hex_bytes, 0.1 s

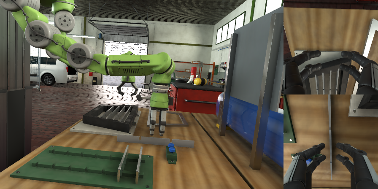R 75 231 782, 0 100 0, 2 0 100, 27, tips 18 -22 147, 18 22 146, -18 22 146, -18 -22 147. L -84 187 1388, 0 100 0, 100 0 -7, 46, tips 18 31 131, 18 -31 131, -18 -31 131, -18 31 131. Base. Camera 288, 1 12 99, 100 -8 0

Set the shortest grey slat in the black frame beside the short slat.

8007FF811800800800C86800800800800800800800800800800800800800800800800800800A39800800800800800800800800800800800800800800800
